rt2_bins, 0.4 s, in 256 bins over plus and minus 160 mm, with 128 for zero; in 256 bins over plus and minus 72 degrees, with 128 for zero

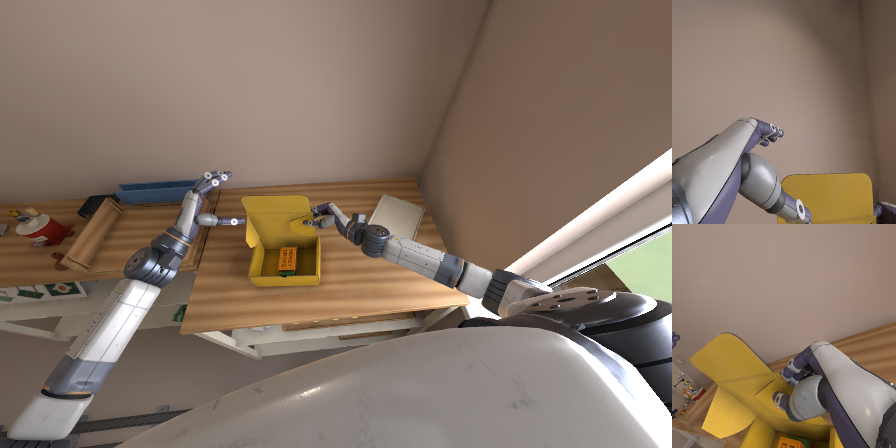R 556 -66 193, 27 93 -26, 96 -25 9, 3, tips 14 36 124, 21 54 125, 4 54 125, -13 57 121, -28 52 110. L 570 105 328, 37 -87 -32, -66 0 -75, 96, tips 15 12 123, 21 -106 124, 4 -107 125, -13 -106 122, -28 -105 102. Base. Head -18 53. Camera 121 -22 739, 57 -18 -80, -30 -95 0

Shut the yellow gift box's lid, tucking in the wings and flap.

0 128 128 128 128 128 128 254 128 128 128 128 128 128 128 128 128 128 128 128 128 128 128 132 71 157 131 92 144 0 128 128 128 128 128 128 128 128 128 128 128 128 128 128 128 128 128 128 128 128
